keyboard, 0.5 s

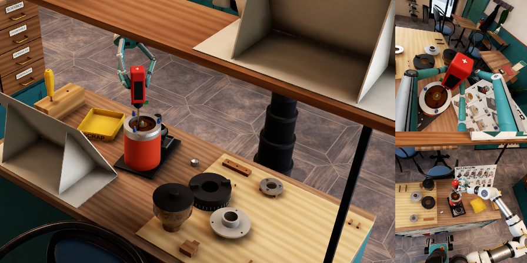R -143 834 1386, 17 53 -83, -98 3 -19, 30, tips 0 -40 198, 9 8 195, -8 9 196. Base. Camera 1991, 4 58 81, 100 -6 0

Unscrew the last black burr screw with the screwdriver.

> f6 x3
